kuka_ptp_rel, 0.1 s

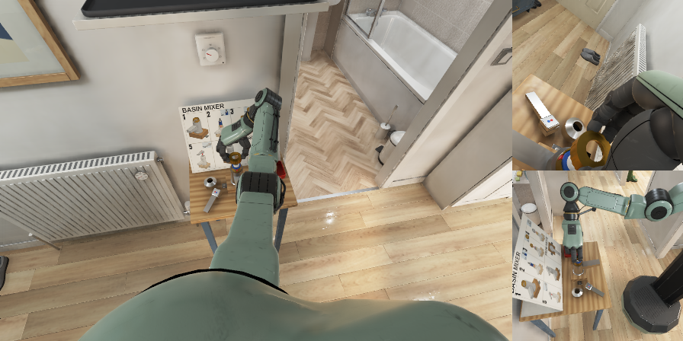R joints 35 50 47 37 -102 -94, 671 -267 1041, 0 -1 -100, 41 91 -1, 40, tips 20 27 148, 31 86 150, 8 86 149, -13 51 67. Torso joints 785. Camera 95 -37 1758, 53 -30 -80, -49 -87 0

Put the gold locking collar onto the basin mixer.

PTP_REL {A1 0.21, A2 0.61, A3 -2.41, A4 0.34, A5 0.87, A6 -0.89}
GRIP(25.0)
